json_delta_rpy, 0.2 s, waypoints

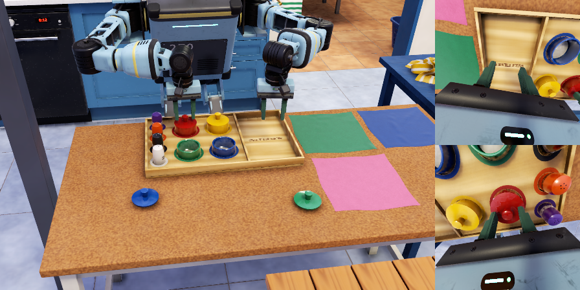R 481 -72 85, 0 1 -100, 1 -100 -1, 44. L 598 203 131, 1 0 -100, -18 -98 0, 50. Base. Camera 1755 -146 838, -82 12 -57, 14 99 0

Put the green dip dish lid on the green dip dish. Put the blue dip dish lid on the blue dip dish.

{"right": {"position": {"x": 2.7, "y": -5.8, "z": 26.3}}, "left": {"position": {"x": -0.7, "y": -0.3, "z": -0.1}}, "base": {"forward": -0.1, "left": 0.0, "turn_left": 0.0}}
